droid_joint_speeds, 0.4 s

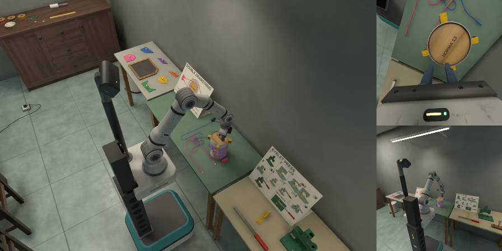R joints 6 30 109 0 40 -131, 564 -56 247, 2 -1 -100, 82 58 1, 29. Torso joints 611. Base. Camera -224 -936 1718, 33 57 -76, 86 -52 -2

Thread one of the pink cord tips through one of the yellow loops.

[0.03, -0.32, 0.74, 0.02, -0.42, 0.72, 0.74, 0.000, 0.000, 0.000, 0.000]
